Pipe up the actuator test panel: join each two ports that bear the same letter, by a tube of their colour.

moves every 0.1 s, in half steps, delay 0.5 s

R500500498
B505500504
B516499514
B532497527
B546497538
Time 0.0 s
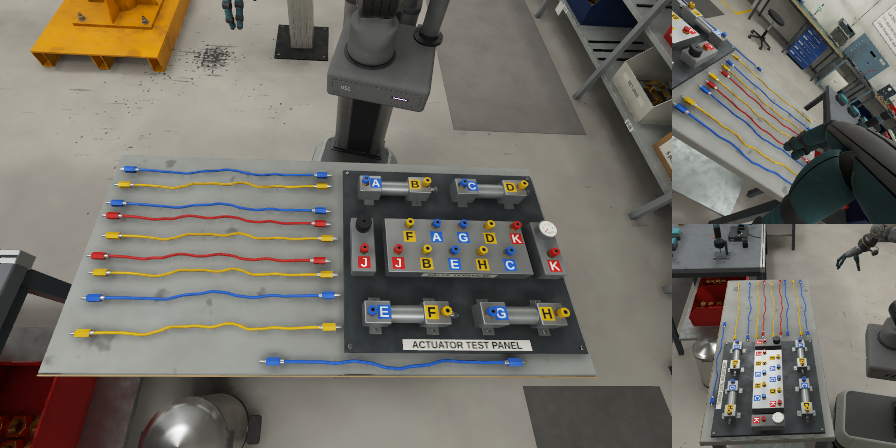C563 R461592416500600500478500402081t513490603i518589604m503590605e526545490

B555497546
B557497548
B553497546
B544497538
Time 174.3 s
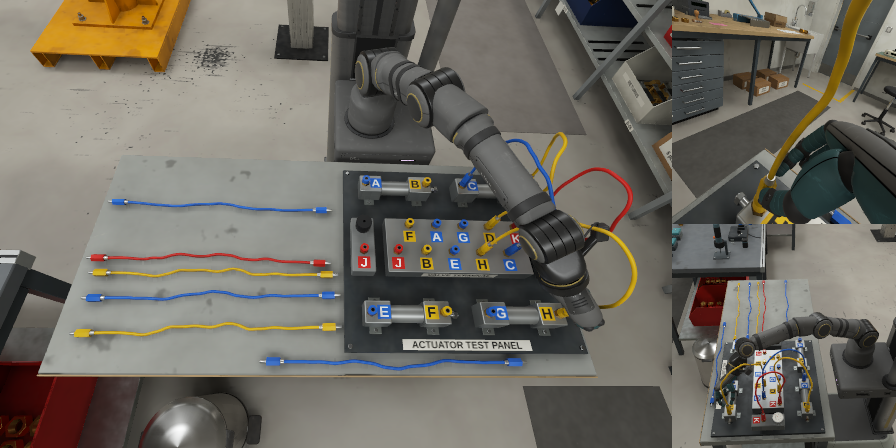C563 R618636280548587514528500404009t514525604i514555605m506537553e554601370

R500496500m500500502
R502494500t500503500i500498500
R502494500t499505500i500496500
Ri500496500
Rt500505500i501496500
Rt500505500i500496500
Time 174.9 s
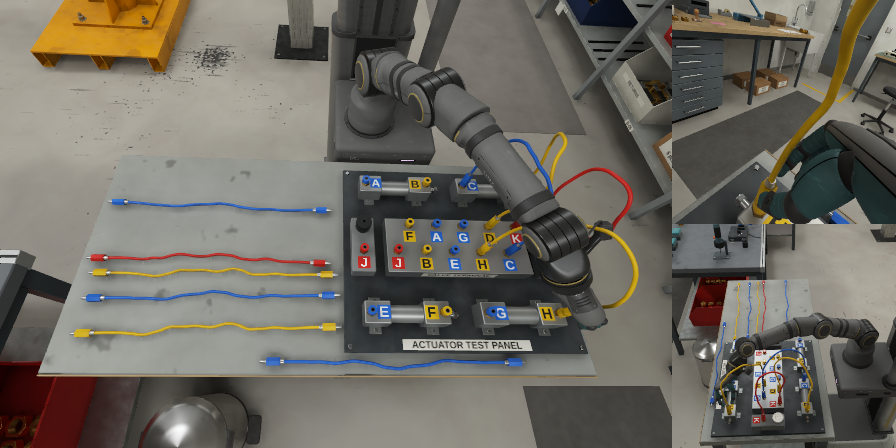C563 R618635280548587514528500404010t513523605i513556605m506536561e554601370

Rt500505500i500496500
Rt500505500i500495500
Rt500501500i500498500
Rt501511496i502489496
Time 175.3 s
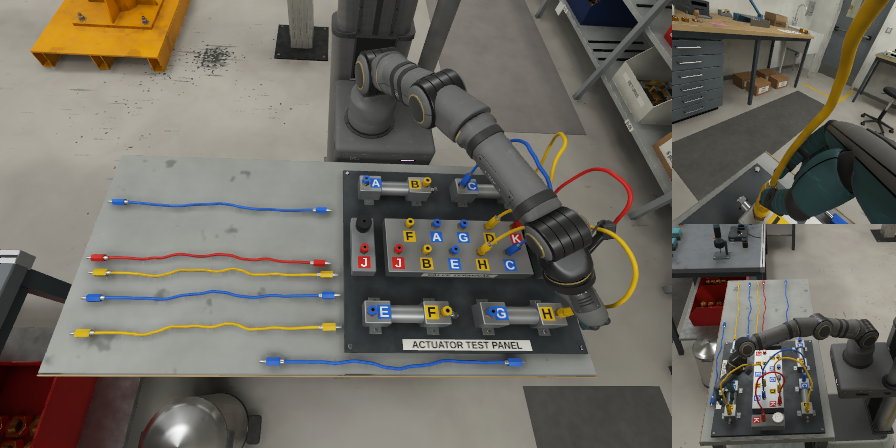C563 R618635280548587514528500404004t512527605i513552605m506536562e554601370

Rt502521491i504480491m500500497
R500500500t503526488i505475488
R500504500
R500508502m500500497
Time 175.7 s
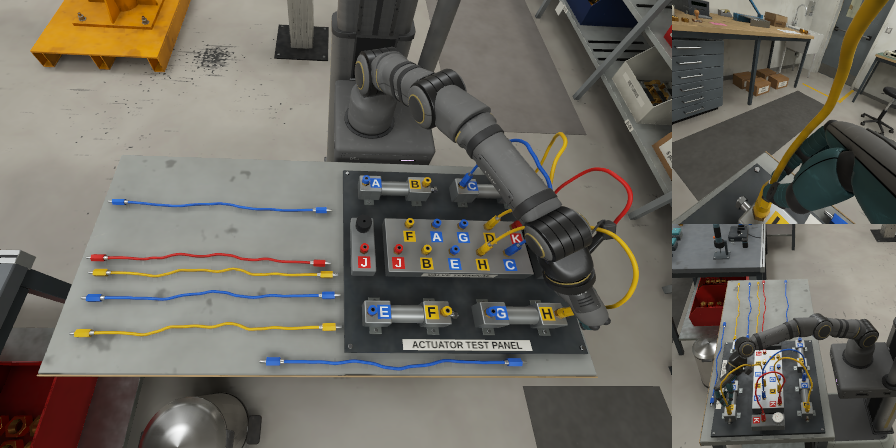C563 R618634280548587514528500404000t513531605i513549606m506536562e554601370

R502512502
R502516502m500500497
R502518502m500500497
R502520502
Rm500500498
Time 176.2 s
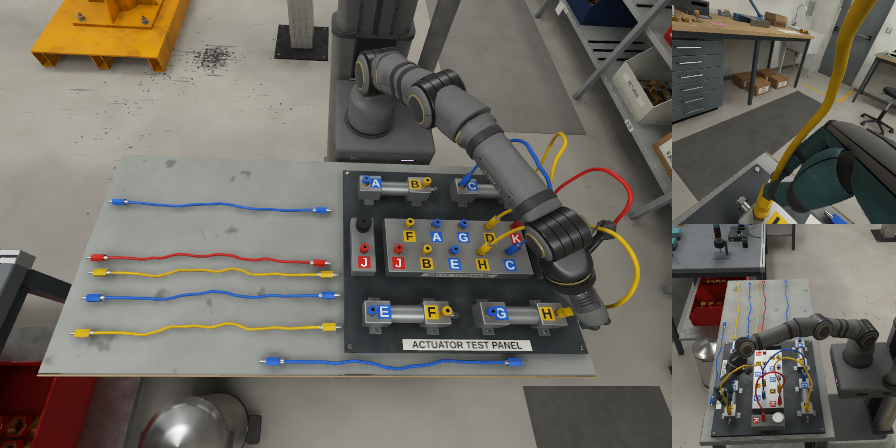C563 R619635280548586514528500404000t513532605i513548606m506537559e554601370

Rm500501498
hold
hold
R502524498
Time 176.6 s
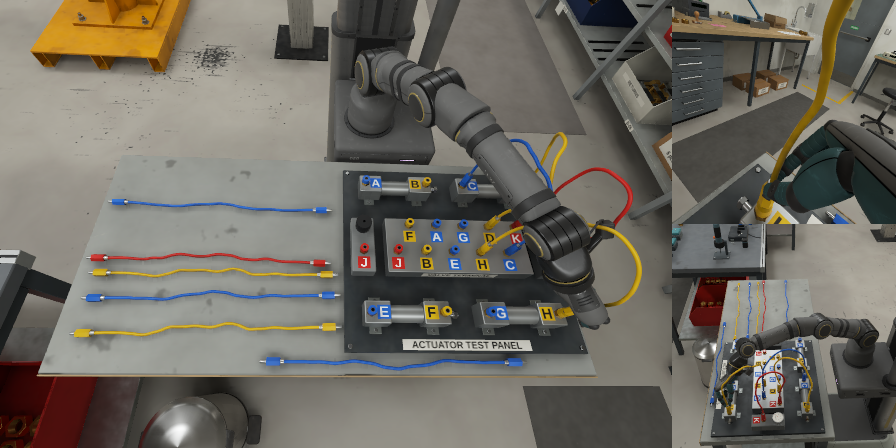C563 R619635281549586514528499404000t513532605i513548606m506537555e554601370

R502528498
R502532498
R502534498
R502538498
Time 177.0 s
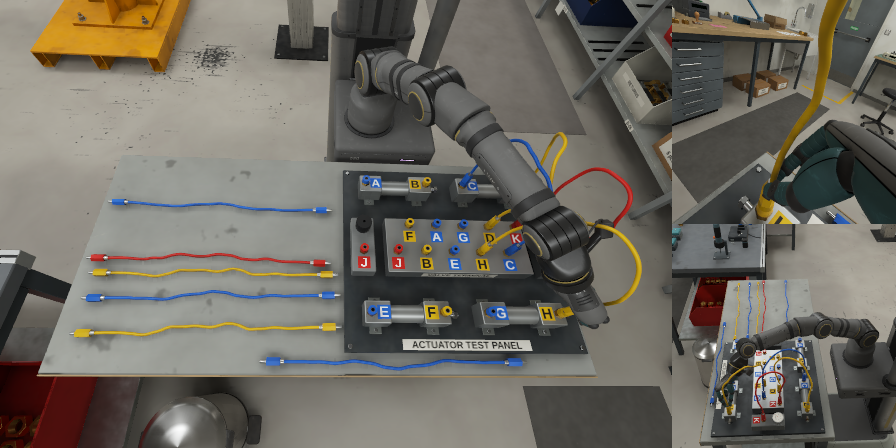C563 R619635281549586513528499404000t513532605i514548606m506538553e554601370

R502540500
R500540502
R502530502
R502516500
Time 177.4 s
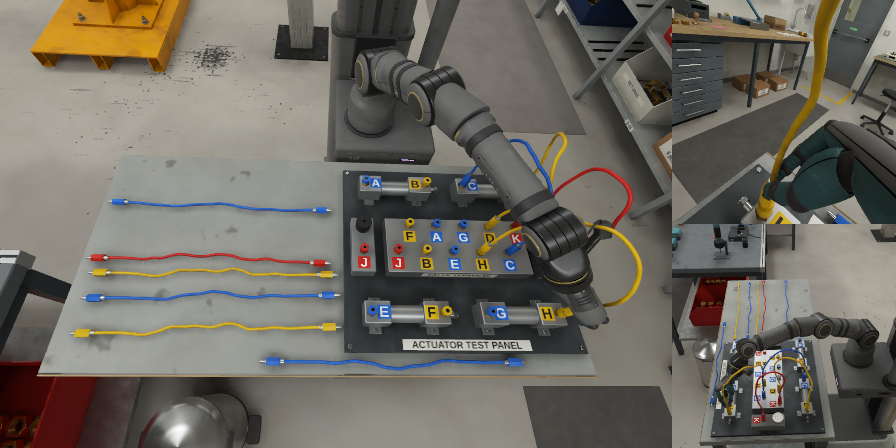C563 R619636280549586513528498404000t513532605i514548606m506538553e554601370

R502502498
R502492498
R502484500
hold
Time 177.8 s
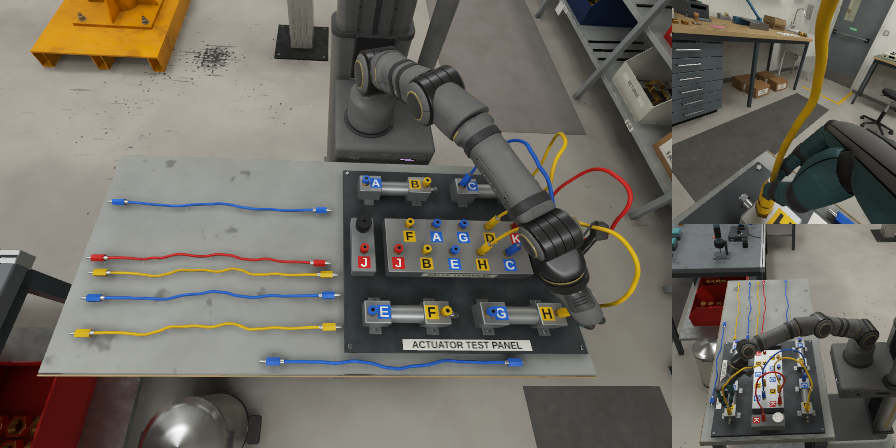C563 R619637281549586513528498404000t513532605i514548606m506538553e553600370

R500486500
hold
hold
Rt502524490i504478490
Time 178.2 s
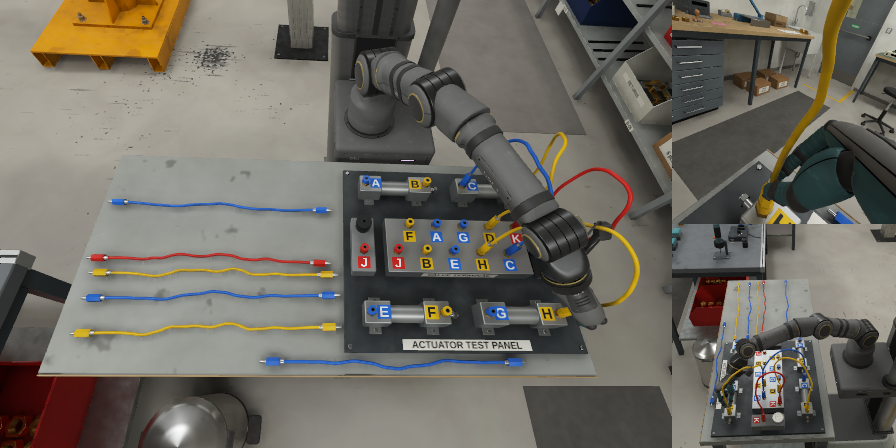C563 R619636281548587514528500404000t513532605i513547606m506538553e554601370

Rt502519493i503483493
Rt501513495i502488495m500500501
R498498502t500510497i501491497m500499503
Rm500499504
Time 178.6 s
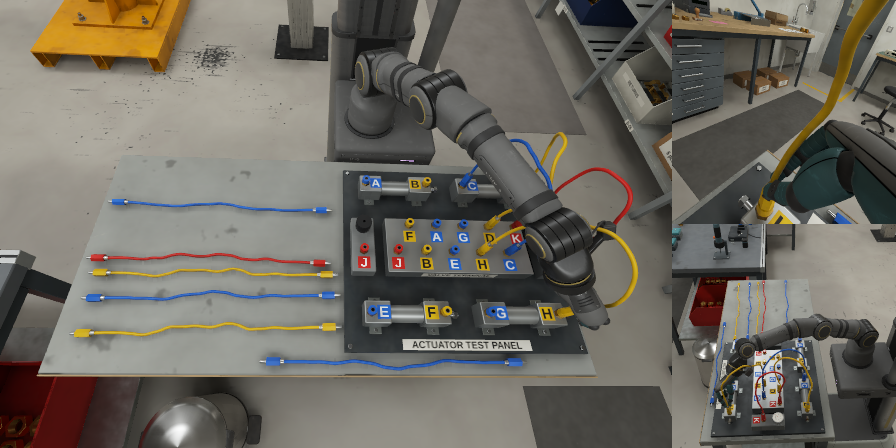C563 R619635280548587515528501404000t513532605i513547606m506538553e555602370

hold
Ri501491497m500500503
hold
Rt501506498i501494498
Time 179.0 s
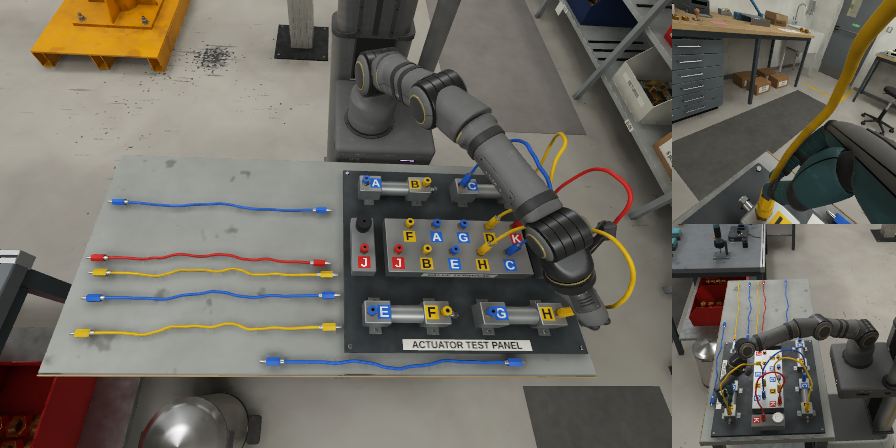C563 R619635280548587514528500404000t513532605i514547606m506537554e555601370

Rt501498499i500501499m499500503
Rt500491499i499507499m499500504
Rt501490499i499508499
Rt500492500i499508500
Ri499504500
hold
